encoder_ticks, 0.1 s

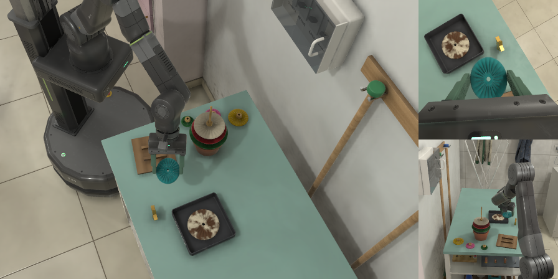R joints 22 41 86 -31 37 -114, 567 -340 148, 19 -41 -89, -91 -41 -1, 72. Torso joints 441. Base. Camera 887 -887 1454, -17 47 -87, 91 42 5
2299,2515,3027,1693,2465,756,72,441,0,0,2048

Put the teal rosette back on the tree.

2278,2465,2991,1735,2550,714,70,441,0,0,2048
